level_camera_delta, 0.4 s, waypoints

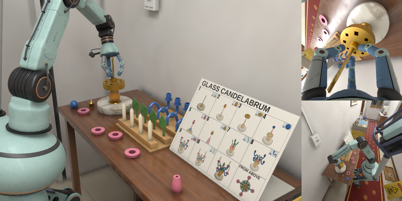R -185 489 1541, 17 88 -43, 64 24 73, 39, tips 0 -27 147, 24 14 146, -24 14 147. Base. Camera 669, 0 38 93, 100 1 0

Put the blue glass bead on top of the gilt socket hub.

R498461504500499501501t500500500i500500500m500500500 B500500500
